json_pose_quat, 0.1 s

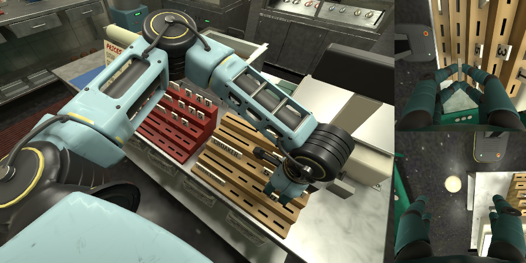R 375 -426 340, 0 0 -100, 0 100 0, 112, tips 19 -66 131, 19 66 131, -19 66 131, -19 -66 131. L 389 1 152, 19 3 -98, 98 0 19, 0, tips 19 7 130, 19 -9 131, -19 -6 130, -19 5 130. Base. Head 39 50. Camera 113 46 598, 50 40 -77, 63 -78 0
{"right": {"position": [0.375, -0.426, 0.340], "rotation": [0.001, 0.000, -1.000, -0.002], "gripper": 0.112, "thumb": [0.019, -0.066, 0.131], "index": [0.019, 0.066, 0.131], "middle": [-0.019, 0.066, 0.131], "ring": [-0.019, -0.066, 0.131]}, "left": {"position": [0.389, 0.001, 0.152], "rotation": [0.057, 0.704, 0.704, 0.076], "gripper": 0.000, "thumb": [0.019, 0.007, 0.130], "index": [0.019, -0.009, 0.131], "middle": [-0.019, -0.006, 0.130], "ring": [-0.019, 0.005, 0.130]}, "base": [0.000, 0.000, 0.000], "head": [0.680, 0.874]}

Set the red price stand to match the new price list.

{"right": {"rotation": [0.001, 0.000, -1.000, -0.001]}, "left": {"position": [0.397, 0.073, 0.155], "rotation": [0.039, 0.702, 0.706, 0.078], "thumb": [0.019, -0.004, 0.125], "index": [0.019, 0.009, 0.122], "middle": [-0.019, 0.010, 0.121], "ring": [-0.019, -0.010, 0.122]}}
